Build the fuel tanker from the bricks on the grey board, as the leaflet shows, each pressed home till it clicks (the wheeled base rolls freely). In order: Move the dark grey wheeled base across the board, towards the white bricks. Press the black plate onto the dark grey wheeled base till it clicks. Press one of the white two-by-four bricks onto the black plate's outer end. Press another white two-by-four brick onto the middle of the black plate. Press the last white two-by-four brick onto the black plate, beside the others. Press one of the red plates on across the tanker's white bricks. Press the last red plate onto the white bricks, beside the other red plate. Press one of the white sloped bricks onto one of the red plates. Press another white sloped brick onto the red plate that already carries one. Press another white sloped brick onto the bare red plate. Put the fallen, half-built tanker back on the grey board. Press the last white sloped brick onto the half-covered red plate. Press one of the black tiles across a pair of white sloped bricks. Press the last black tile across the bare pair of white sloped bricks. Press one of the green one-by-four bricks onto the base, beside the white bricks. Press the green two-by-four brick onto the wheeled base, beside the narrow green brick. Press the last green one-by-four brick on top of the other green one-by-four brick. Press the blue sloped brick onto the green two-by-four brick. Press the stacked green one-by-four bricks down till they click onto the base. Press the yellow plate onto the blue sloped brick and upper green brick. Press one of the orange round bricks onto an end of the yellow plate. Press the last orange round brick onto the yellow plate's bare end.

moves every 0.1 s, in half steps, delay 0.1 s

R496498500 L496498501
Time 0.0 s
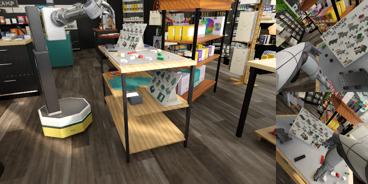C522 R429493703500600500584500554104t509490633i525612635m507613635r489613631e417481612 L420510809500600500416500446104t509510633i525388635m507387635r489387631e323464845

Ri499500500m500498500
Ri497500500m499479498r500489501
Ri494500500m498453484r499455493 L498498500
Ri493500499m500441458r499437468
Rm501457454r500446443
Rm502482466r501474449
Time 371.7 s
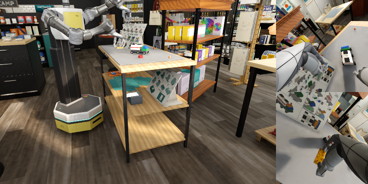C522 R458561689500600500592500540030t514519623i517581623m507548568r489547560e381528608 L477504718500600500401500489000t517460634i517439635m507453580r489457571e449450803

B511472568
B511470572
B511468575
Rt501508498 B512467579
B512466581
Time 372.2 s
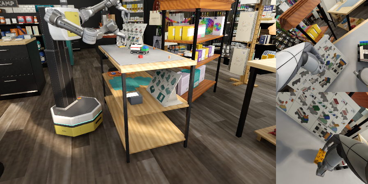C522 R461561709500600500578500563030t514519623i517581623m507548568r489547560e407528611 L472504742500600500407500463000t517460634i517439635m507453580r489457571e423450817

B513465583
B513465584
B513464585
B513464585
B514464586
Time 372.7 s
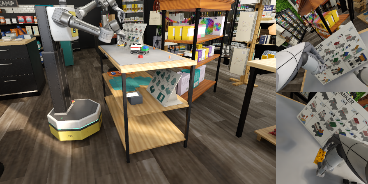C522 R458561733500600500554500584030t514519622i517581623m507548568r489547560e437528623 L458504768500600500423500436000t517460634i517439635m507453580r489457571e388450824

B513465585
B513465583
R499498498 B513466581
B512467578
B511468575
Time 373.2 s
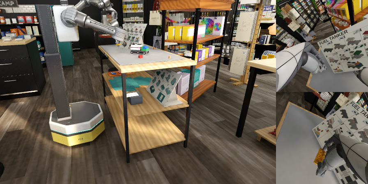C522 R447561755500600500526500597030t514519622i517581623m507548568r489547560e461528644 L436504788500600500446500416000t517460634i517439635m507453580r489457571e353450820

B511470572
B510472568
B509473564
B509475559
B508477553
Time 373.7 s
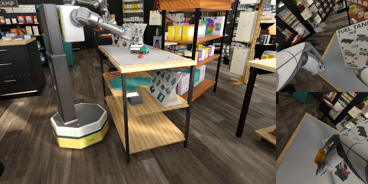C522 R433561769500600500500500600030t514519622i517581623m507548568r489547560e476528666 L415504798500600500469500405000t517460634i517439635m507453580r489457571e325450808

B507480547
B505483541
B505485535
B504488528
B503491522
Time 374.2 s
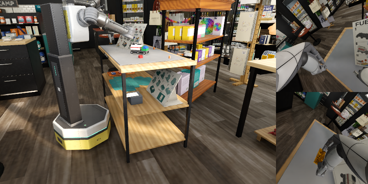C522 R423561776500600500485500599030t514519622i517581623m507548568r489547560e482528682 L400504802500600500485500401000t517460634i517439635m507453580r489457571e309450796

B501494515
B501496508
hold
hold
hold
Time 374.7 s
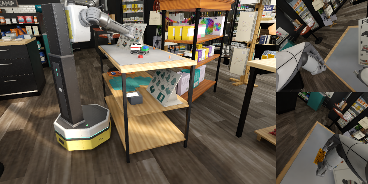C522 R421561778500600500481500598030t514519622i517581623m507548568r489547560e483528687 L397504803500600500489500401000t517460634i517439635m507453580r489457571e305450793

hold
hold
R509496489500502500500
R518494478500506500500
R529494466500510500500
R538492458500510500500t501508499
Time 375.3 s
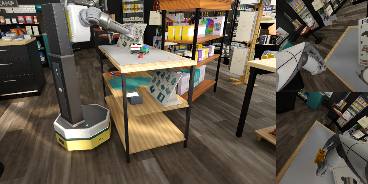C522 R423560776500600500483500599030t514519622i517581623m507548568r489547560e485528685 L397504803500600500489500401000t517460634i517439635m507453580r489457571e305450793

R550490448500510500500
R559488440500512500500
R569486430500512500500
R577486421499512501500
R583484416499512501500
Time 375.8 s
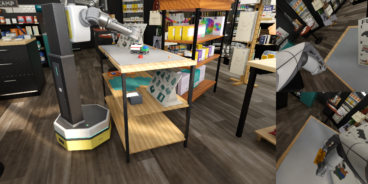C522 R435558764500600501493499600030t514519623i517581623m507548568r489547560e494529670 L397504803500600500489500401000t517460634i517439635m507453580r489457571e305450793

R584484414500512500500e546476392
R584484414499512499500
R583484413497512500500
R584484414499512501500
R584486414499512501500
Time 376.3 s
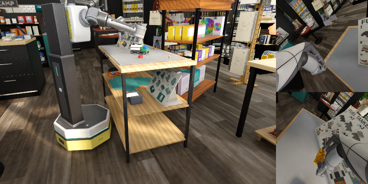C522 R459554740500600501505499600030t514519623i517581623m507548568r489547560e506523641 L397504802500600500489500401000t517460634i517439635m507453580r489457571e305450793

R584486414499510501500
R584484414499512499500
R584484414499512499500
R583484416500512500500
R583486416500512500500
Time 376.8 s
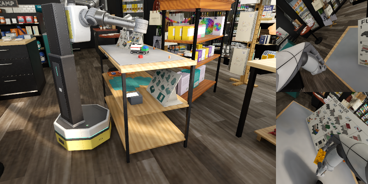C522 R482550717499600500516500599030t514519623i517581623m507548568r489547560e507510607 L397504802500600500489500401000t517460634i517439635m507453580r489457571e305450793

R583488416500512500500e470412403
R581490417499512501500e466410413
R578490420497512500500
R571496426499512499500
R563502436500512500500
